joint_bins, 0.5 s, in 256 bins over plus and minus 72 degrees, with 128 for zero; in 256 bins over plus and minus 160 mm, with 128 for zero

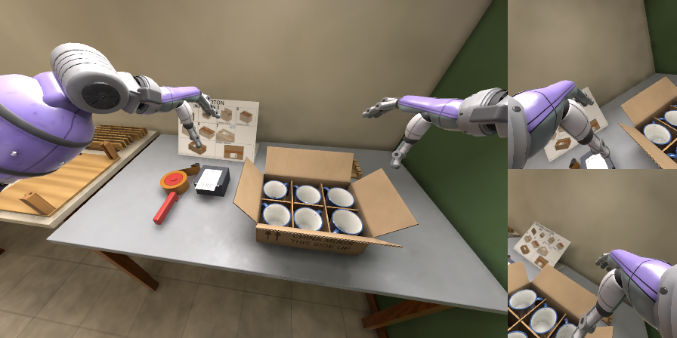R joints 101 75 -62 118 72 -50 40, 537 -228 1136, 29 28 -92, 92 18 34, 96, tips 15 -27 114, 21 118 117, 4 120 117, -12 120 114. L joints 83 61 -39 121 62 -65 43, 539 182 1135, 28 -29 -92, -92 19 -34, 90, tips 15 6 125, 21 -95 127, 4 -102 125, -12 -102 122. Torso joints 447. Base. Head 8 41. Camera 163 11 1339, 75 10 -66, 13 -99 0

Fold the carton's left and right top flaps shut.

117 137 126 105 154 128 104 255 128 135 132 128 118 132 128 116 132 128 117 132 124 117 121 123 122 116 145 202 128 120 129 128 130 129 128 131 128 128 128 128 128 128 128 128 128 128
